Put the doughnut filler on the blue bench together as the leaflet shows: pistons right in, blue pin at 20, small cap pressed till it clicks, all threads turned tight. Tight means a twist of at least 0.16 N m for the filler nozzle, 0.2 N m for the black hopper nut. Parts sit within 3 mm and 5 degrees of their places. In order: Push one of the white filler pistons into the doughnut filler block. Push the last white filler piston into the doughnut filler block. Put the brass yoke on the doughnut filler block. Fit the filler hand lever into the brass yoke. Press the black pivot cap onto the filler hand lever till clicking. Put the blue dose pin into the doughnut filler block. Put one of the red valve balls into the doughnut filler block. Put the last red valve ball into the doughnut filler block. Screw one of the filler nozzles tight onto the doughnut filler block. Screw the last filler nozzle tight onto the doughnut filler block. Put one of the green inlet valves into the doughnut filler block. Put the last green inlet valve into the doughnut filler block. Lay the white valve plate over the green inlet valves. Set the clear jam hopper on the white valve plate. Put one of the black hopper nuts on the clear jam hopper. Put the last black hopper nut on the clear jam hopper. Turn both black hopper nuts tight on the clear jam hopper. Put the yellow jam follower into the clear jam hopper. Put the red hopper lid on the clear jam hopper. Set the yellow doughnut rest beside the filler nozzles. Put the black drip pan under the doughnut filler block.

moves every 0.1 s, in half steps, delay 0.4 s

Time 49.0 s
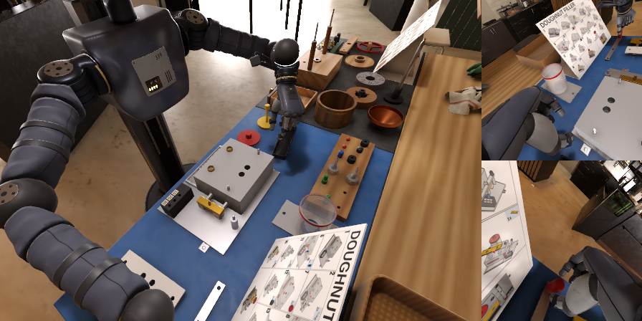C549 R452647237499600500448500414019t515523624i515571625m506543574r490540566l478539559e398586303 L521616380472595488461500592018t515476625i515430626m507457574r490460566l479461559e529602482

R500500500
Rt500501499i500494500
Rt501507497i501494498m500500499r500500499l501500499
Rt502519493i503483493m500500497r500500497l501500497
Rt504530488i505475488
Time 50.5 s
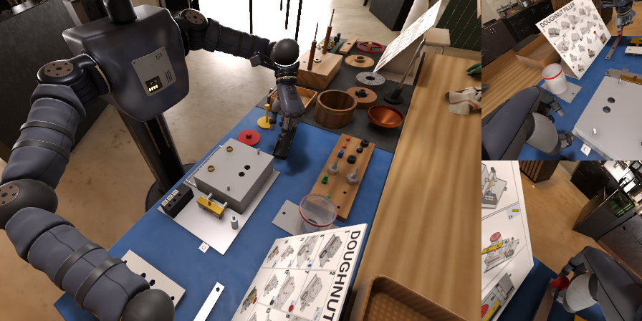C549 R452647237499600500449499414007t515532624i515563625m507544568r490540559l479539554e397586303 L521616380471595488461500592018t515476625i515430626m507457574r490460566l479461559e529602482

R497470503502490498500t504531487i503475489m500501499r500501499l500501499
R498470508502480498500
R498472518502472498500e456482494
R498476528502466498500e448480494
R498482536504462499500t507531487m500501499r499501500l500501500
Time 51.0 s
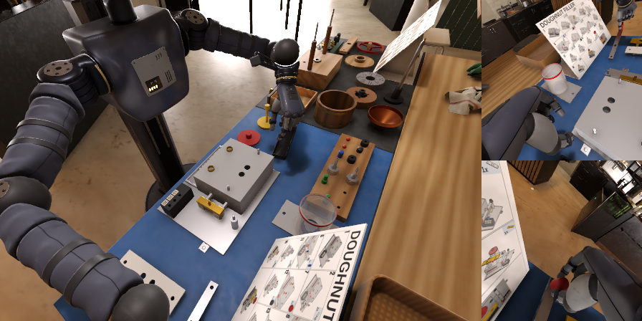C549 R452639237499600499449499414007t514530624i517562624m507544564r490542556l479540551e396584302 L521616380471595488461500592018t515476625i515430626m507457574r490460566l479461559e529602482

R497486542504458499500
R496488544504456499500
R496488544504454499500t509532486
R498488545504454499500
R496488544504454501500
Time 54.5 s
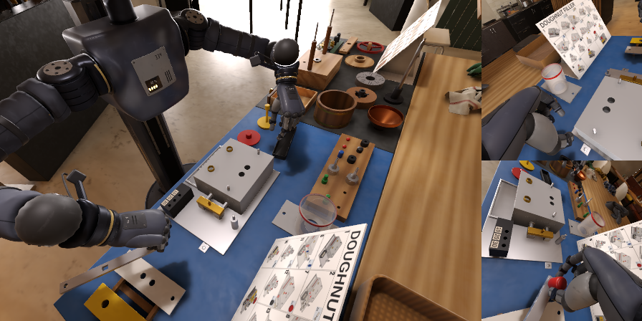C549 R447622301492600495587509548008t521530625i521561624m507546562r489543556l478542551e355576306 L521616380472595488461500592018t515476625i515430626m507457574r490460566l479461559e529602482

R497490540497454503500e526500492
R497492540497454503500e533500491
R497492540498454502500
R497492542498454502500
R497492542498454502500
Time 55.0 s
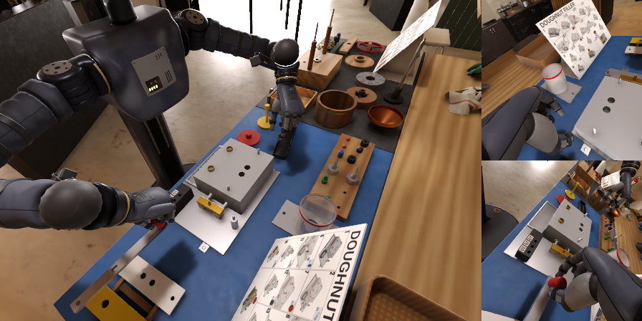C549 R447620312494599491558510581008t521530625i521561624m507546562r489543556l478542551e361576304 L521616380472595488461500592018t515476625i515430626m507457574r490460566l479461559e529602482

R495492540498454502500
R497492542498454502500
R497492542496454501500t502533485i499476490
R497492542496454499500
R497492542498456500500e538490496
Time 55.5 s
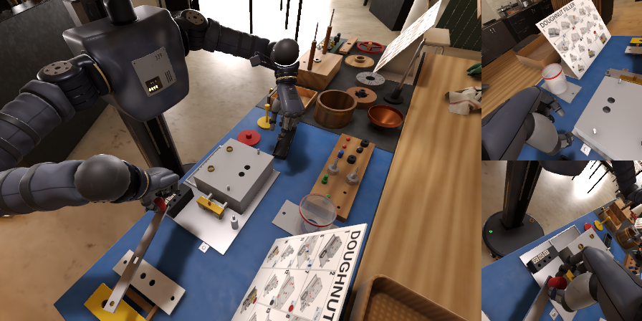C549 R446619323498599488517512598008t521530625i521561624m507546562r489543556l478542551e369576302 L521616380472595488461500592018t515476625i515430626m507457574r490460566l479461559e529602482

R496492544498456500500i496475488e538490496
R494492546496454499500i496474488 Le501494504
R496492546496454499500e543500499
R496492546498454500500t509532486i499475489e547504500
R494496546498454500500i503477491e549502503
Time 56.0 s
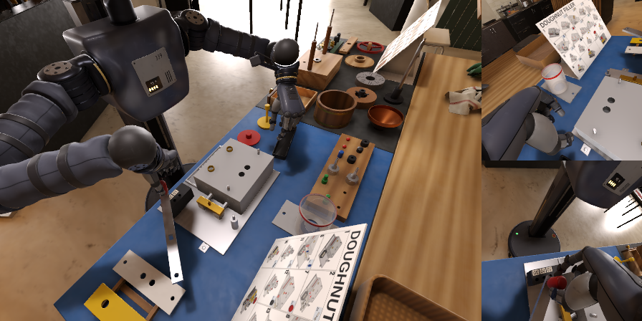C549 R445617335504599487473514595008t519531624i525561625m507546562r489543556l478542551e378576301 L521616380472595488461500592018t515476625i515430626m507457574r490460566l479461559e529603482

R496496544497456497500e543498501
R496506534497462497500t497531486e538500504
R497516522498468498500
R498524510498478500500t495530487i503476490
R499526504498490500500
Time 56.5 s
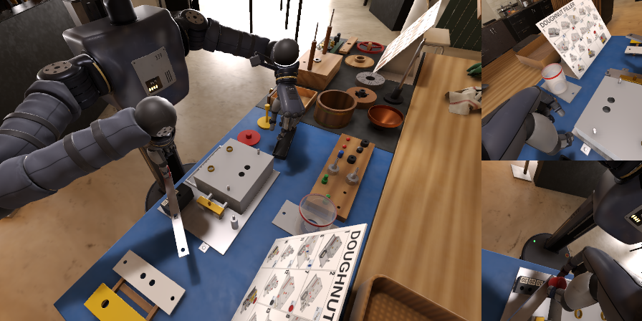C549 R444616347511599488434516574007t525531624i517562624m507545562r489543556l478542551e391576301 L521616380472595488461500592018t515476625i515430626m507457574r490460566l479461559e529602482

R500514500
Rt496530487i505475490
hold
R500498502496500499500t495530486
hold
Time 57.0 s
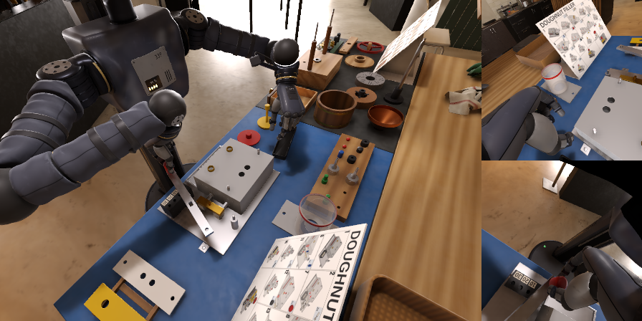C549 R444621353515598491418517555007t524532624i515562625m507545562r489543556l478542551e397578302 L521616380471595488461500592018t515476625i515430626m507457574r490460566l479461559e529601482

R500498500
R500498500498500498500t496530486
hold
Rt499529487i504476490
hold
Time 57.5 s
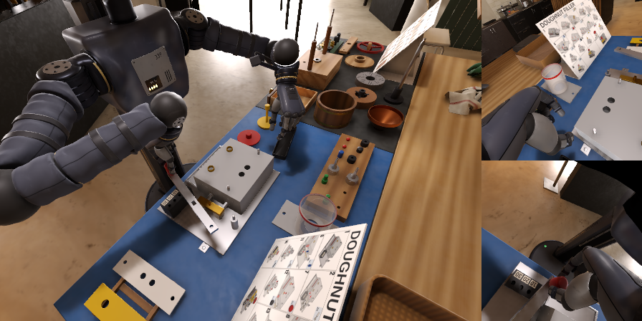C549 R444622353515598490418518554007t521532624i515563625m507545562r489543556l478542551e397578302 L521616380472595488461500592018t515476625i515430626m507457574r490460566l479461559e529601482

hold
hold
R498496500
hold
hold
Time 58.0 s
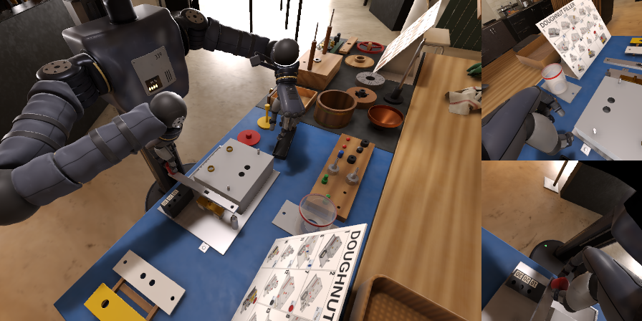C549 R444622353515598490418518554008t515531624i515562625m507545562r489543556l478542551e397578302 L521616380471595488461500592018t515476625i515430626m507457574r490460566l479461559e529601482

hold
hold
hold
hold
hold
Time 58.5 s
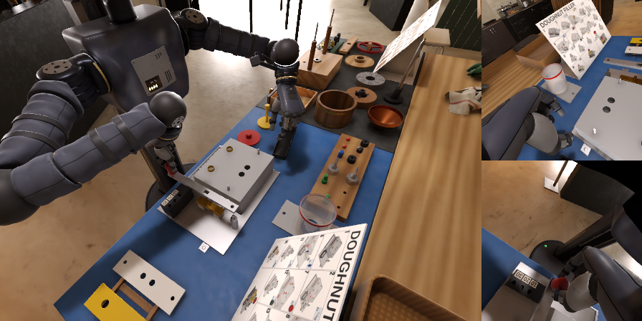C549 R444621353515598490418518554008t515531624i515562625m507545562r489543556l478542551e397578302 L521616380471595488461500592018t515476625i515430626m507457574r490460566l479461559e529601482

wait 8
Rt503529488i504477491
hold
hold
hold
hold
R500498502500500498500
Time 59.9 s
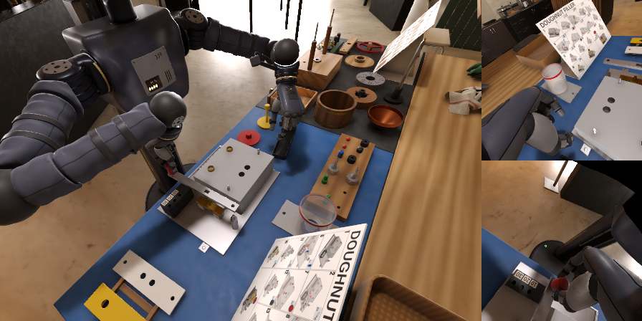C549 R444621353515598490418518554008t515531624i516562625m507545562r489543556l478542551e397578302 L521616380471595488461500592018t515476625i515430626m507457574r490460566l479461559e529601482

hold
hold
hold
hold
Rt505529488
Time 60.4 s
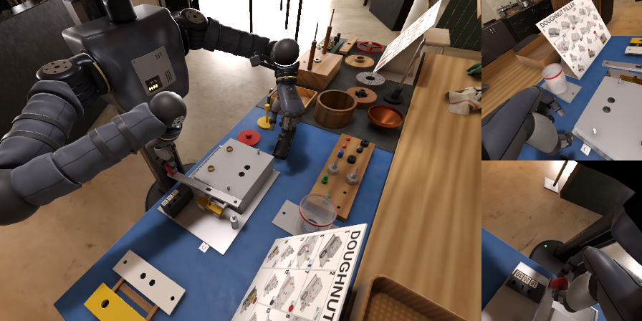C549 R444621353515598490418518555008t514531624i517562625m507545562r489543556l478542551e397578302 L521616380471595488461500592018t515476625i515430626m507457574r490460566l479461559e529601482

hold
hold
hold
hold
hold
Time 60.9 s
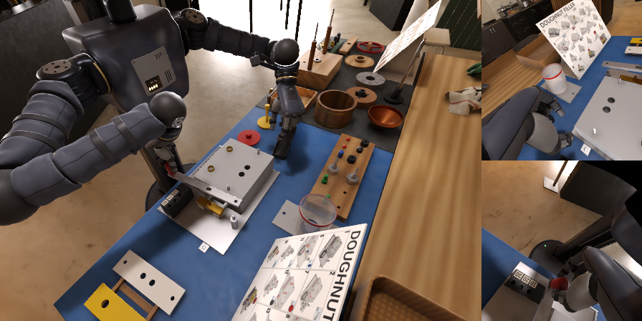C549 R444621353515598490418518555008t514531624i517562625m507545562r489543556l478542551e397578302 L521616380471595488461500592018t515476625i515430626m507457574r490460566l479461559e529601482

hold
L490500488500506500500t500508500i500493500
L480500471502512498500t500516500i500484500
L469500456502520498500t500518500i500482500
L459500444502526498500
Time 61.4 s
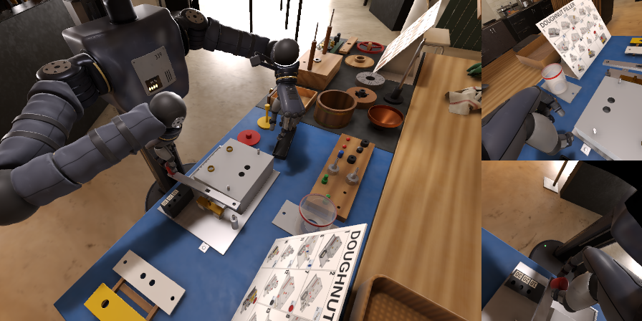C549 R444621353515598490418518555008t515531624i517562625m507545562r489543556l478542551e397578302 L521616380471595488461500592018t515476625i515430626m507457574r490460566l479461559e529601482

L449500427503534497500
L437500414503544495500
L431500405504550493500
L426502399504554493500
L426502401503554495500
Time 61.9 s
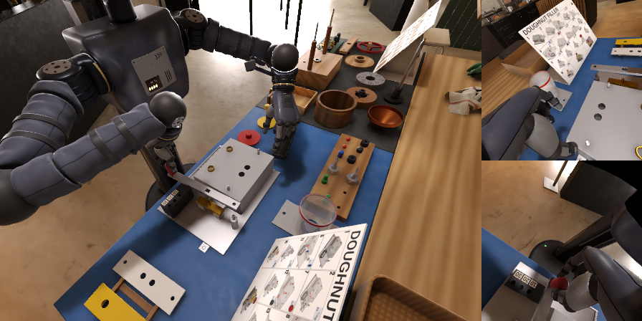C549 R444622353515598490418518555008t515531624i517562625m507545562r489543556l478542551e397578302 L515616371471595494474499597045t515494625i515412626m507456574r490460566l479461559e530602471

L430504408501550494500
L440504421499542494500
L451508436499534494500e452468422
Rt505529487i502478491 L465516453499524496500e467468447
L478524468498518498500e478474468
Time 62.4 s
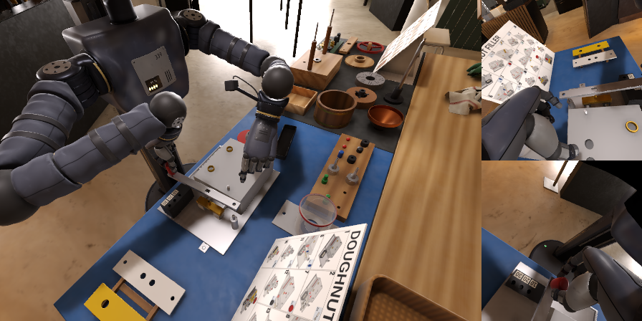C549 R444622353515598490418518555008t515531624i517562625m507545562r489543556l478542551e397578302 L496617345477597511522494597047t515496625i515410626m507456574r490460566l479461559e522597437

L489532485498512500500e491486486
L497536497e500500498
L502532500e505502505
Rt500529488 L502524500t500497500i500503500e505500505
L500514502t500489500i500511500e505496503
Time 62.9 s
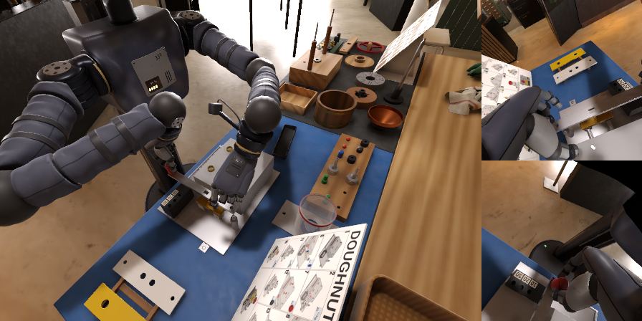C549 R444621353515598490418518555008t517531624i515562625m507545562r489543556l478542551e397579302 L484620329485597517550492586047t515496625i515410626m507456574r490460566l479461559e510589417

L500506502500500498500e503494503
Lt500490500i500510500e502492500
Lt500491500i500512500
L498500500500502500500t500491500i500513500e500490498
Rt500530487 L498500498t500491500i500514500e499486496
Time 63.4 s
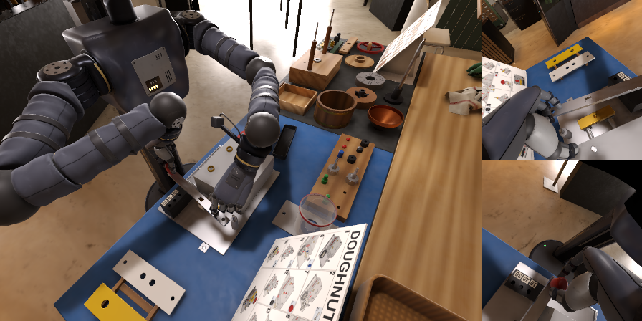C549 R444622353515598490418518555008t519531624i515562624m507545562r489543556l478542551e397579302 L484628328486597517552493585042t515492625i515415626m507456574r490460566l479461559e511588417

L497498495500502500500t500489500i500507500e497486495
L497500495500504500500t500498499i500503499e495488495
L497500497500504500500t500494498i501508498m499500499r500500499l500499500e495490493
L497500497500504500500t501491497i502512496m500500497r500500497l501499498e495490493
L497500497t501487497i502514496e497488495
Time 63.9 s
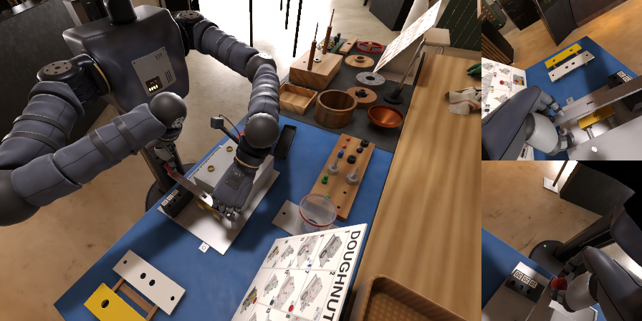C549 R444621353515598490418518555008t517530625i515562624m507545562r489543556l478542551e397579302 L484628328487598518553492584017t515477625i515434626m507456574r490460566l479461559e511585417

L498500498m500500497r500500497l501500497e498490498
Lm500500497r500500497
Lt500499500i500499500m500500497l500500498
Lt499505502i498489503m500500502r500501503l500501502
Lm500500502
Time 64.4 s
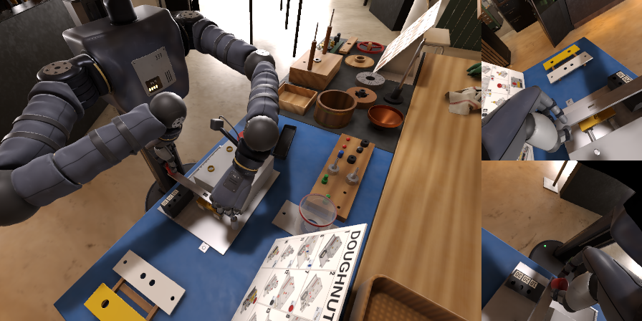C549 R444622353515598490418518555008t516531625i515562624m507545562r489543556l478542551e397579302 L483628327487597518556492583000t516463622i517449622m507456571r490460564l479460557e510582415

Lt499509502i498488503m500500502r500500502
L500498500t500515501i499482501m500500502r500500502l500500502
Rt500530487 L500496500t500516501i499477500
L500496502i500480499m500500502r499499501
L500496502t500506500i500493500m500500502r499499501
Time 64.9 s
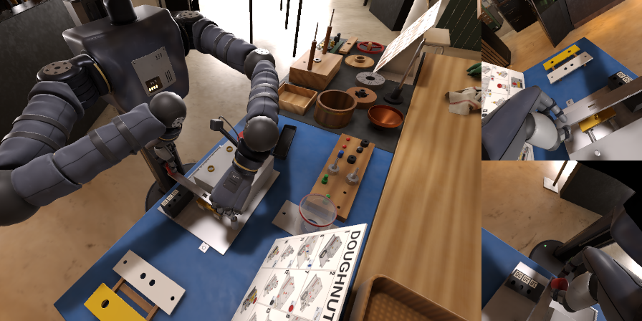C549 R444622353515598490418518555008t516530625i515562624m507545562r489543556l478542551e397579302 L483628327487598518556492583001t515465623i516442624m507456571r491461564l479461557e510582415

L500494500i500503500
L500494500i500506500
Li500504500
L500498502
L500498502
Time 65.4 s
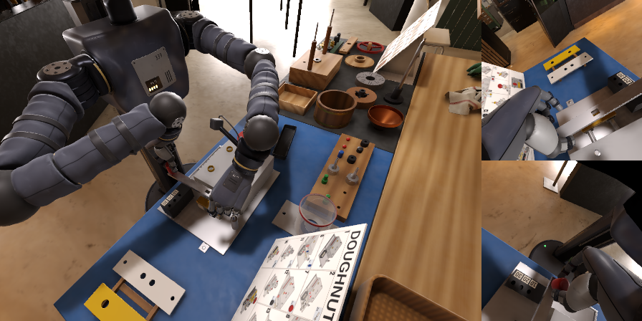C549 R444622353515598490418518555008t514531624i515562624m507545562r489543556l478542551e397579302 L483628327487598518556492583032t515483625i515417625m507456573r490460566l479461559e510581415

hold
hold
L501502504
L503504507502498502500
Rt504529488i504478492 L504504509502496502500
L504504509502496502500
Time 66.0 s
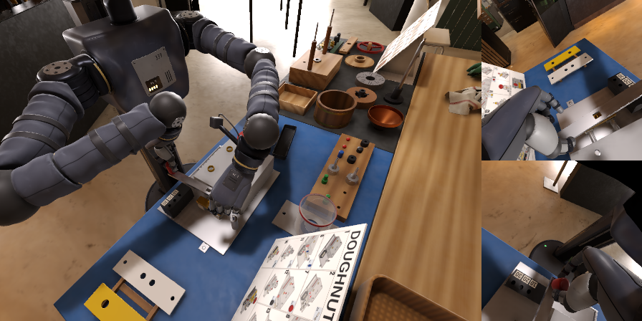C549 R444621353515598490418518555008t513531624i515562624m507545562r489543556l478542551e397579302 L483627327487598518556492583030t515484625i515423625m507456574r490460566l479461559e510581415

L504506509502496500500
L503506507502496500500
L503504507502496502500
L505504507t500496500i500504500
L503504505500498500500t500488500i500512500
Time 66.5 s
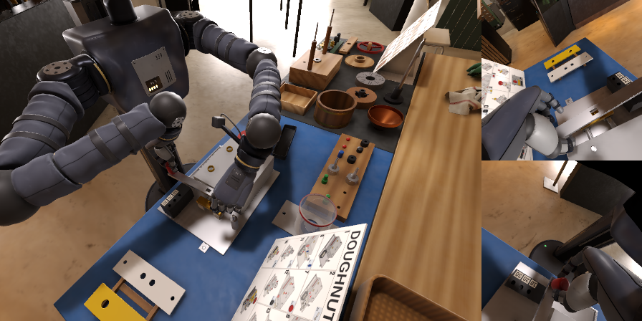C549 R444621353515598490418518555008t514531624i516563625m507545562r489543556l478542551e397579302 L484628329485597519554492584030t515484625i515423625m507456574r490460566l479461559e511582417

Rt504530487 Lt500488500i500512500
Lt500488500i500512500
L500500502t500497499i500504499r500500499
Lt501492498i501508498m500500498r500500498l500499499
Lt501487496i502512496m500500497r500500497l501500497
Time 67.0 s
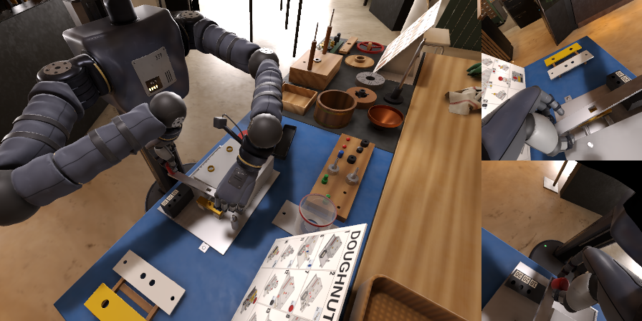C549 R444621353515598490418518555008t514531624i516563625m507545562r489543556l478542551e397579302 L485629330484597519551492585019t515477625i515430625m507456574r490460566l479461559e513583419

Rt505529487 Lt501486496i502513496m500500497r500500497l501500497
Lt501486496m500500497r500500497l501499497
Li502513496m500500497r500500497l501499497
Lm500500497r500500497
L498500500m500500497r500499497l500500498
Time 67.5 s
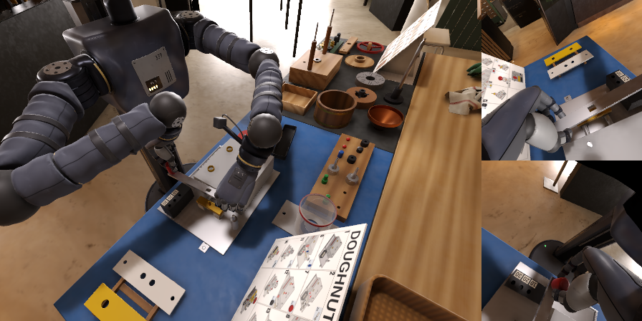C549 R444621353515598490418518555008t514531624i516563625m507545562r489543556l478542551e397579302 L485629330484597519551492585008t515470624i515437625m507456572r490460564l479461557e513583419

R500498500497504497500 L495498493498504500500
R500498500495508497500 L492494488496508499500m500500497r500499497l500499498
R500498500495510497500 L490494488496510499500
R500498500497508497500 L492496490496508499500m500500497r500499498
L495498495m500499498l500499499
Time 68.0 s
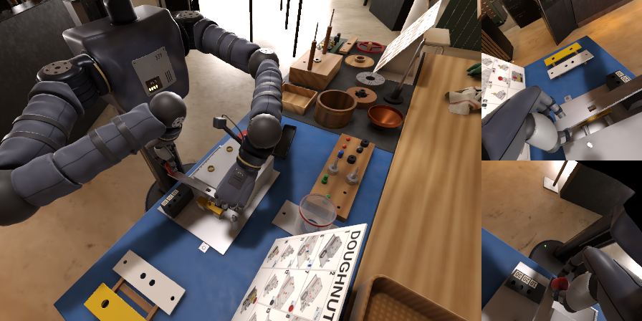C549 R444622353515598490418518555008t515531624i516563625m507545562r489543556l478542551e397579302 L485629330484597519552492585008t515469624i515437625m507456567r490460559l479460553e513583419

hold
Lm500499499r499499499
hold
hold
R502500502496500499500
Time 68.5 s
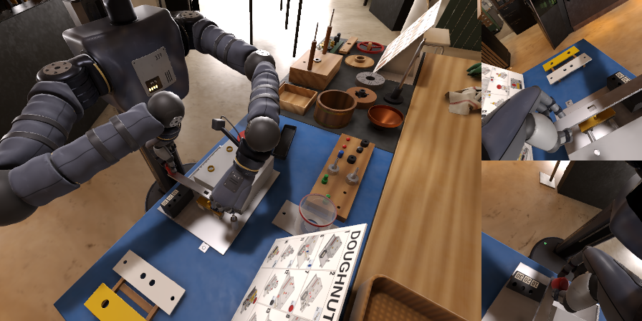C549 R444622352515598486422520559008t515531624i516563625m507545562r489543556l478542551e396578302 L483628327486597517557494582008t515469624i515437625m507455563r490458556l478458551e510583416

R502502502 L500504502498500502500
R502506502 L502508502
R500508500 L502508500
R500508500t505529488 L500508500
R498506500 L498510500
R500506500 L500510502
R500508502 L500510502
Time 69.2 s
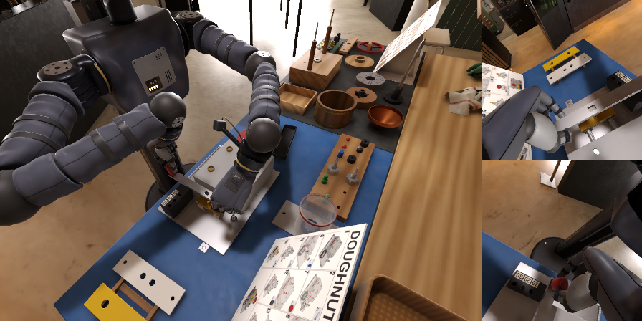C549 R444623353515598485422521559008t515531624i516563625m507545562r489543556l478542551e397579302 L483630327485598516557495582009t515469624i515437625m507455563r489458556l478458551e511584416

R500508502 L500510502
R500508500 L500510500
R500508500 L500510500
R500508500 L500510502
R500506500 L500508502
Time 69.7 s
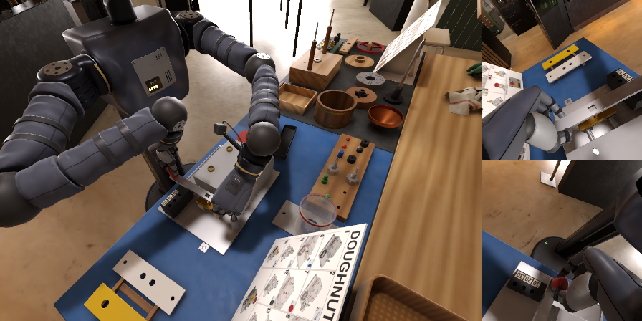C549 R444626353515598485422521559008t515531624i516563625m507545562r489543556l478542551e397580302 L483632327485598516557495582008t515469624i515437625m507455563r489458556l478458551e510585416

R500506500 L500508502
R500508500 L500510500t503487496r500499500
R500508500 L500510500
R500508502 L500510502
R500508502 L500510502
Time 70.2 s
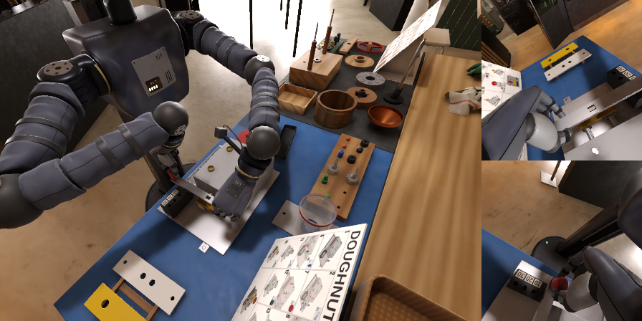C549 R444628353515598485422521559008t515531624i516563625m507545562r489543556l478542551e397582302 L483635327485598516557495582008t515469624i515437625m507455563r489458556l478458551e510587416

R502504502t506529487 L500506502
R502500502 L501502504
R500500502 L499500504e504494501
R496500501 L496502501
R497498497 L497502497
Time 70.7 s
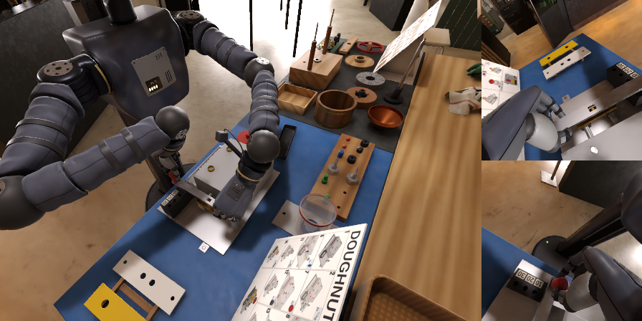C549 R444631353515598485422521559008t515531624i516563625m507545562r489543556l478542551e396583302 L483638327485598516557495582008t516469624i515437625m507455563r490457556l478458551e510589416

R499498496 L499502496
R503500497 L503500497
R506500499 L504500499
R503500503e506494501 L502502502
R500502502e500494500 L500504502
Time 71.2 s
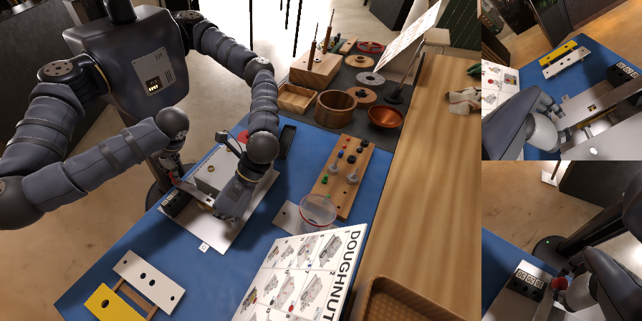C549 R444632353515598485422521559008t515531624i516563625m507545562r489543556l478542551e396583302 L483639327485598516557495582008t516469624i515437625m507455563r490457556l478458551e510588416

R500504502e498498500 L500508502t501487497
R500506500 L500510502
R500508502 L500510502
R500510502 L500510500
R500510500 L500510500
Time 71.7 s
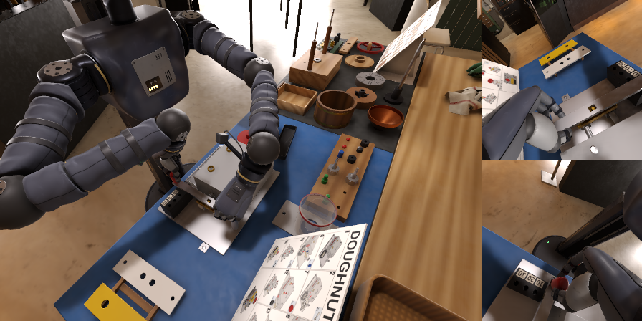C549 R444633353515598485422521559008t515532624i516563625m507545562r489543556l478542551e396583302 L483639327485598516557495582008t516469624i515437625m507455563r490457556l478458551e509589416

R500508500 L500510500
hold
L500504502
R500502500
hold
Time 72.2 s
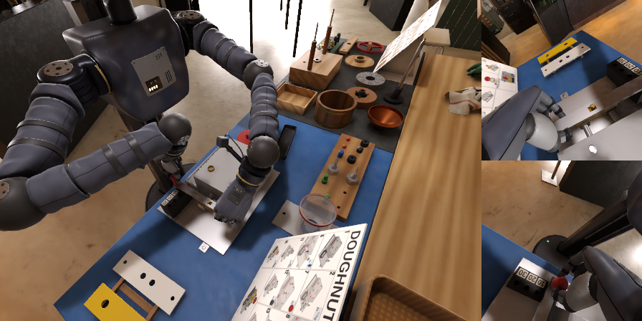C549 R444636353515598485422521559008t515532624i516563625m507545562r489543556l478542551e396584302 L483642327485598516557495582008t515469624i515437625m507455563r490457556l478458551e509590416

R500502500500500500500t504522491i502483494 Lt501491497i502510497
Rt501508498i500494499 L500502500t500497499i500503499
R500500500t500499500i500501500 L500500500t500501500i500499500
R500498500t500499500i500503500 Lt500502500i500498500
Rt500498500i500503500 L500498500t500503500i500497500
Rt500497499i500504500 Lt500504500i500496500
R500498500t500494500i500505501m500499505r500498503l501498502 Lt500504500i500496500m500501505r500502503l500502504
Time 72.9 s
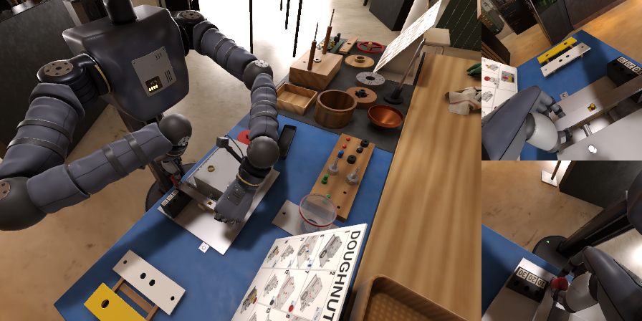C549 R444636353515598486422520559009t515530624i516563625m507545562r489543556l478542551e396585302 L483643327485598516557495582009t515470624i515437625m507455563r490457556l478458551e509590416

R500492500t500496500m500499506r501497504l500499503 L500492500m500502507r500501503l500501503
R500484500i499501500m500500506r500498506l500499504 L500484500t500502500i500498500m499502507r500502506l501502506
R500478500m500500506l500499503 L500476502m499500506r500500504l501501504
R500476502500502500500m500499505r500500502l501498504 L500472502r500500504l500500503
R500474500500506500500m499500502r500500502 L502466502500500498500m500500502r500500502l500500502
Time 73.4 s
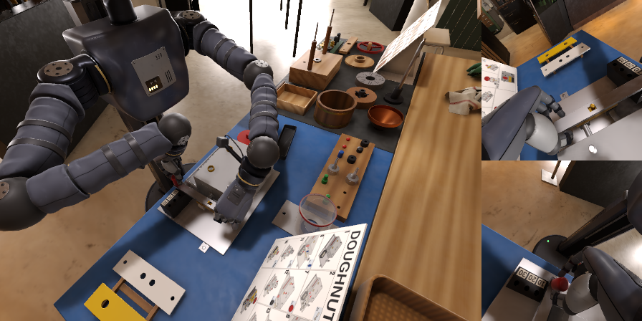C549 R444635353515598485422521559016t515526624i516569625m507545564r490542557l478542551e396584302 L483642327485598516557495582016t515475624i515432625m507455564r490458557l478459552e509590416

R501472496500512502500m499500502r500500502l501499503 L507464504498496498500m500500502r500500502
R503474488502518502500r500500502 L524464514497494497500e526474520
R507480477502522502500r500500502 L542468524497492497500r500501501l501500501
R507486467502526502500m500500501 L561476536497488495500r500501501
R509490461504530501500 L576482544495486493500
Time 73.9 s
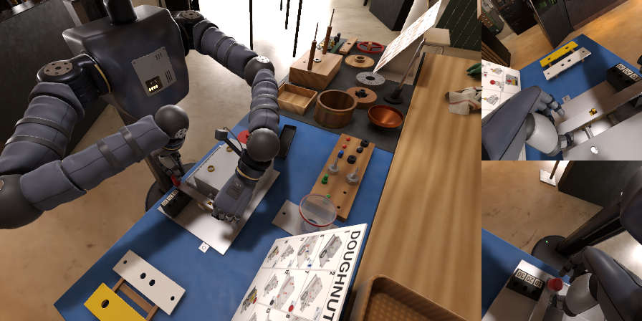C549 R444630353515598485423521560018t515524624i515570625m506544572r490540563l478539557e396582302 L483636327486598516557495582018t515476624i515430625m506457573r490459564l478461558e510587416

R511490453504536501500 L589486551494484492500
R512490445503540503500 L598492557494482490500e546488576
R514490438503546503500 L605496561496480491500e541486581
R515490434504554501500e461490499 L607496561494478490500
R515490432506556499500e465486500 L607498561494478488500
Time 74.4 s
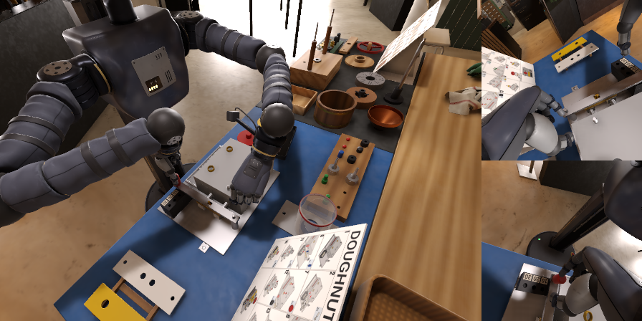C549 R445625345510598484438518577018t515524624i515570625m506544574r490540566l479538559e390580301 L497628335489599511548495587018t515476624i515430625m506457574r490460566l479461560e520582428

R514490429506556499500e469490501 L607498561495478487500
R514490429504558499500e467498503 L607500561497478487500
R513490431504558499500 L607500561497478487500
R513492431507556497500 L605500561497478487500
R514490429505556497500 L604502558497480487500
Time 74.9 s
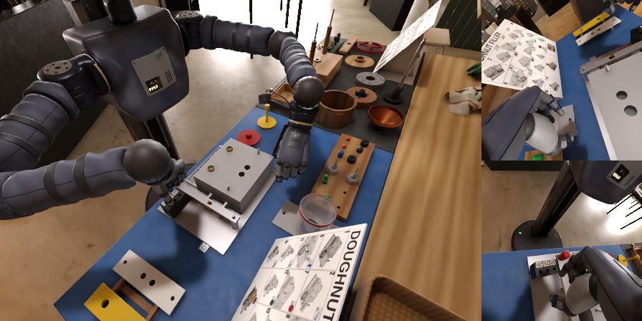C549 R449622328501599487480513597018t515524624i515570625m506544574r490540566l479538559e381578301 L526626351497600504530497595018t515476624i515430625m506457574r490460566l479461560e531580450

R514490427505558497500 L597502553499480487500
R512492427505556497500 L589502549498482489500
R512492429503552495500 L582502545498484489500
R511492433501550494500 L580504545500484490500e502492519
R511492441501542496500e489494502 L586506548500484490500
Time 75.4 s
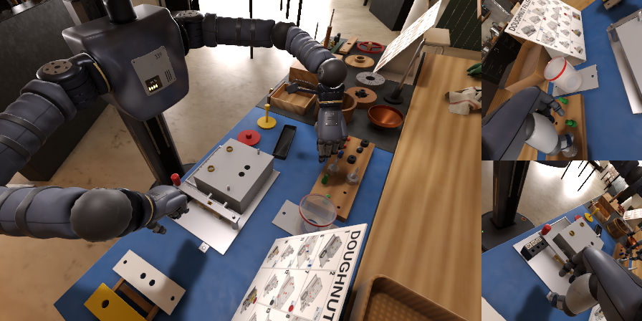C549 R453619309497600494534507594018t515524624i515570625m506544574r490540566l479538559e373577302 L556627368509600501509498600018t515476624i515430625m506457574r490460566l479461560e534579467

R511492451501534496500e494486501 L591508551498484489500
R508492463500526498500e500494500 L582516545500484490500
R504494472500518498500 L567524538500486492500
R504498484500510498500 L546534525499490494500
L529542517501492494500
